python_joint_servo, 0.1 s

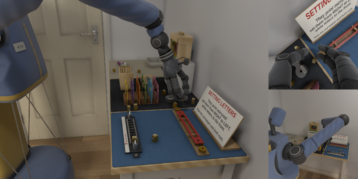R joints 116 26 -124 94 -60 -5 -82, 960 -170 87, 46 -8 -88, -49 -85 -18, 29, tips 0 -26 176, 15 25 178, -15 25 178. Torso joints 535. Base. Camera 792 -1012 481, -6 91 -41, 100 7 0
arm.servo_j([2.030, 0.458, -2.161, 1.635, -1.049, -0.092, -1.425])
arm.gripper.move(0.029)
arm.move_thumb(0.000, -0.026, 0.176)
arm.move_index(0.015, 0.025, 0.178)
arm.move_middle(-0.015, 0.025, 0.178)
torso.move(0.535)
base.move(0.000, 0.000, 0.000)

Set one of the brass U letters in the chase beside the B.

arm.servo_j([2.014, 0.403, -2.166, 1.595, -1.037, -0.133, -1.708])
